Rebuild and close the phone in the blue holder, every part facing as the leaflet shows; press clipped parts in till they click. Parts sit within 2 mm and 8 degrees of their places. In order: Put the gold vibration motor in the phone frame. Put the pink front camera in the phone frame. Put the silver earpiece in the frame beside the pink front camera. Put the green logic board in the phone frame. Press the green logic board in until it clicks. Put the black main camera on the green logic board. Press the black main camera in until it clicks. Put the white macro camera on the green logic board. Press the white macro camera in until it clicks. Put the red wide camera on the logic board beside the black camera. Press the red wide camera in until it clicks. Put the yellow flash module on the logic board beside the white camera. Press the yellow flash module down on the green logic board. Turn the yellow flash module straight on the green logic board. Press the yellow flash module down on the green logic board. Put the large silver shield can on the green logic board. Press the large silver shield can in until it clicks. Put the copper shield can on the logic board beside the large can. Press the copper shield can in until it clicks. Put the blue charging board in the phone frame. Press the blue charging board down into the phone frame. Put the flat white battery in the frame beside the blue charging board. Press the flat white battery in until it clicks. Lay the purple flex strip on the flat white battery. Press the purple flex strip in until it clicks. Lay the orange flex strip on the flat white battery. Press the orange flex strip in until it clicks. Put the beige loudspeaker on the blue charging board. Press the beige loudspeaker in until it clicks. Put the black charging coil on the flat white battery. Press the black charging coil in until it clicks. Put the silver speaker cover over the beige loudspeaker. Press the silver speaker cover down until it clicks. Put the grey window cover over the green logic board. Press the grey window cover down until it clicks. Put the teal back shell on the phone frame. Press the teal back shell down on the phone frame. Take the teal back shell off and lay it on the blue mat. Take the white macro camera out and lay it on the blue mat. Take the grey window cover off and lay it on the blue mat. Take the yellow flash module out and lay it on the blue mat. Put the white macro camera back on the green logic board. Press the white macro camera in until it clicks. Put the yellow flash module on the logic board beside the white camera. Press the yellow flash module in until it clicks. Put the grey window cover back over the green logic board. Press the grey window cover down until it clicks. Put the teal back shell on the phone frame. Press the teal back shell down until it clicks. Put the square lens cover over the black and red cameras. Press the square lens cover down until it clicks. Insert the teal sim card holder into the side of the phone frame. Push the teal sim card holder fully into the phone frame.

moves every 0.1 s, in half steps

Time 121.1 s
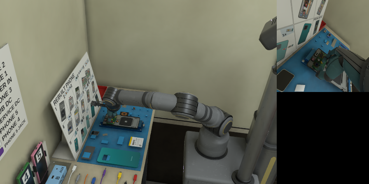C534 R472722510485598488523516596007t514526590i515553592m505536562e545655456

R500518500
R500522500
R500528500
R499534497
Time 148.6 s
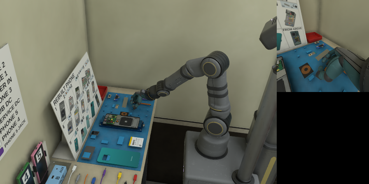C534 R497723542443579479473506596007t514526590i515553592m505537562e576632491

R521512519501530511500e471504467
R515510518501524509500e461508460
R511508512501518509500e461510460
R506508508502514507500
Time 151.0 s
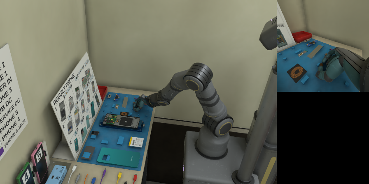C534 R499731545435575491492505600007t514526590i515553592m505537562e558638477

hold
hold
Rt500502501i500497500
Rt500504501i500495500
Rt500504500
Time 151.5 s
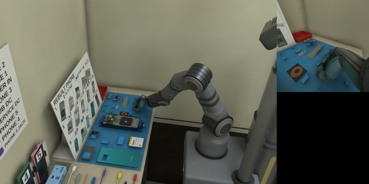C534 R499731545435575491492505600006t514526591i515552592m505536562e558638477

Rt500499499i500499499
Rt501502498i501497498m500500499
Rm500500497
hold
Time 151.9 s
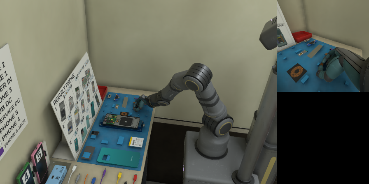C534 R500731545435575491492505600004t515527590i515550591m505536562e558638477

R499496502t500502499i500498499m500500497e501500496
R498490499m500500497e504498493
R490478497499502496500e515494486
R480466489501504492500e526490479
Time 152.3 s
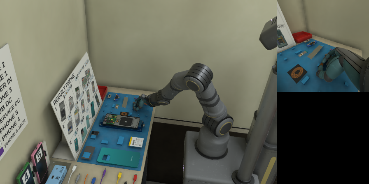C534 R499730545435576491493506600004t515527590i515550591m506537558e559638476

R459460476501508484500e526492471
R441460462502512473500
R430466452503516465500e513496494
R429474447504518463500e498498514
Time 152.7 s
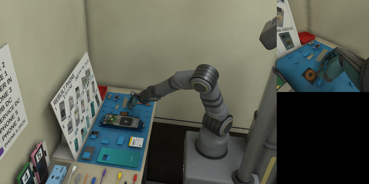C534 R492724541444583495498505600004t515527590i515550591m506537557e563637472

R435480447502518463500e481506521
R440486447502518463500e463514515
R447494445498518461500t500503499i500497499e451524507
R455500445497516463500m500500499e444532503
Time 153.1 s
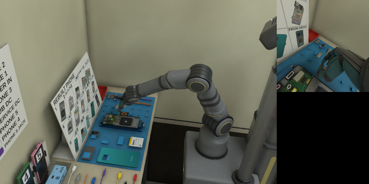C534 R480720530467594502512502599004t515527590i515550591m506537557e558639475

R464506448496514467500t500504499i501496499m500501498e447532502
R474508456496512473500i501496498e454530504
R485510470496510480500m500501498e467522506
R491510482497506489500m500500499e479516508
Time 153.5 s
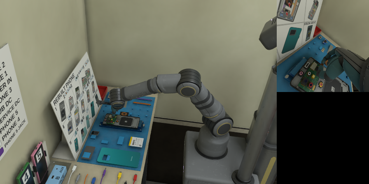C534 R475722522484599502521502598004t514527591i515549592m506538555e549644475

R496508492498502493500t500503499i500497499e489508509
R497506497m500499501e495504509
Rm500499502e497502510
R500500500500502500500
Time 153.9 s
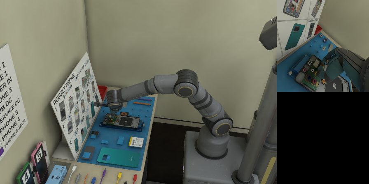C534 R475723520488599501522502598004t514527591i515549592m506537556e548645477

hold
Re501498509
hold
R499500502
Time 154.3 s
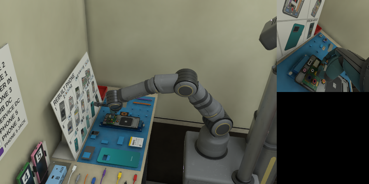C534 R475723520487599501522501597003t514527591i515549592m506536557e548645478

hold
hold
R504502499
R507506498
R507506498
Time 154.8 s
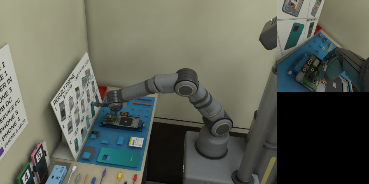C534 R475723520488599501522501597003t514527591i515549592m506536557e548645478

R504506499
hold
hold
hold
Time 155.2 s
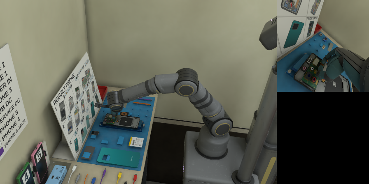C534 R476724520487599501522501597003t514527591i515549592m506536557e548645478

R501500503
R501500503500498500500
hold
R501502503
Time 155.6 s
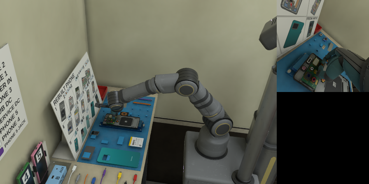C534 R476724520487599501522501598003t514527591i515549592m506536557e548644478

hold
hold
R503500503500496500500
R507498504501494498500
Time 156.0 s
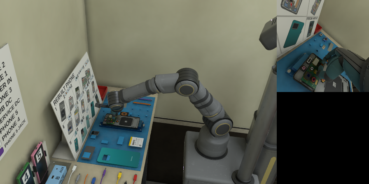C534 R476724520487599501521501598004t514527591i515549592m506536557e549644478

R507500504t501504498i501497498
Rm500501499
Rt500503499i500498499m500501500
hold
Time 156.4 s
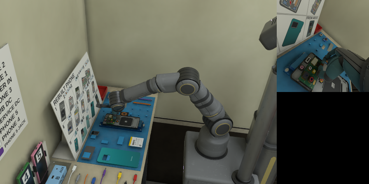C534 R477724520488599501519501598004t515527591i515549592m506537556e549644478

Rm500500501
hold
hold
R502500501499498502500
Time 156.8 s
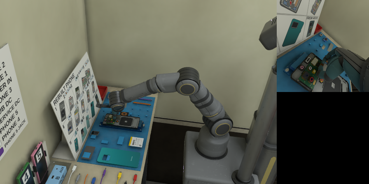C534 R477724520488599501519501598004t514527591i515549592m506537557e549644478

R503498499
R503500499500498500500
hold
hold
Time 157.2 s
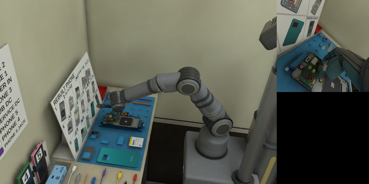C534 R477724520488599501518501598004t514527591i515549592m506537557e550643478

hold
Rt500501500i500499500
Rt500499500i500501500
Rt500498500i500502500
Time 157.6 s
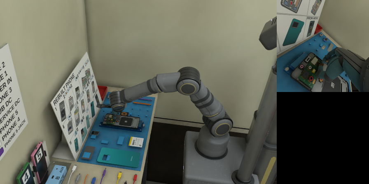C534 R477724520488599501518501598004t514527591i515550592m506537557e550643478

Rt500497500i500503500
Rt500497500i499504500
hold
Ri499504501
Ri499504501
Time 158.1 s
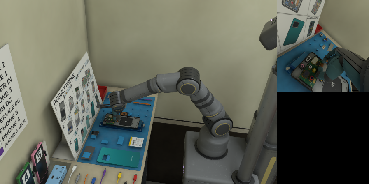C534 R477724520488599501518501598008t514524591i515551591m506537557e550643478

R501496504i499505502
R501492503497500501500t500501499i499502501m500499506
R498484499495500503500t500502499i499502501m500500505
R493480496491498503500i499502501
R485482487485498501500
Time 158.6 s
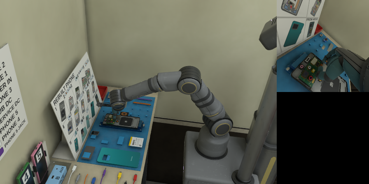C534 R477723520487599500518503598008t514525590i515553592m506536561e551643479

R483488482480498502500t500501500i500499500
R487494483482498503500
R491496489487498502500e503496518
R496498494493498502500
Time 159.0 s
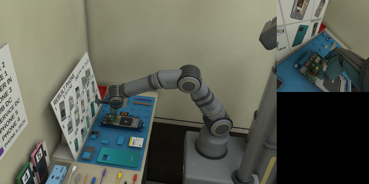C534 R474721516486598488516514598007t514526590i515553592m506537562e551642481

R496498499
hold
hold
hold
R501498503500494500500t500495500i500505499
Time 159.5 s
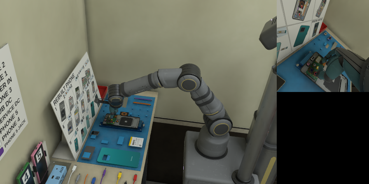C534 R474720516485598487515515598007t514526590i515553592m506537562e551642482

R501498503500486500500
R501496503500474500500
R499498504498466499500
R499498504498460499500
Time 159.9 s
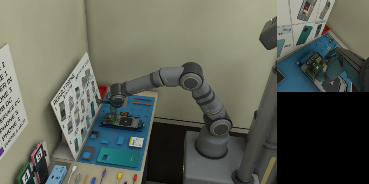C534 R474720516487598485502515599014t514521590i515558591m506537562e553641483

R499498504498458499500
R499498504497456501500
R499498504497456501500
R499498504497456501500
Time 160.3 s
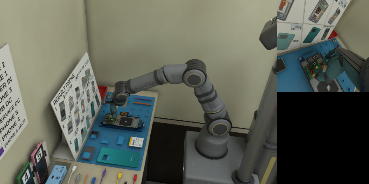C534 R474720516492598481476517596014t514521590i515558591m506537562e557639485

R499498504500458500500
R499498504500458500500
R499498504498458499500e515496526
R499498504498456499500
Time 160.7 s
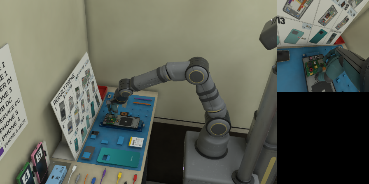C534 R474720516498598479451517586014t514521590i515558591m506537562e560637488

R499498504498456499500e514498534
R497500503498456499500
R497500503498458499500
R497500503498458499500e510504535
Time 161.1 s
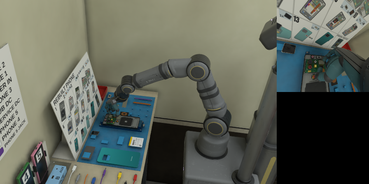C534 R474720517503598479433518572014t514521590i515558591m506537562e562637494

R499500502498458499500
R499498504498456499500
R499498502498456499500
R499500502498456499500
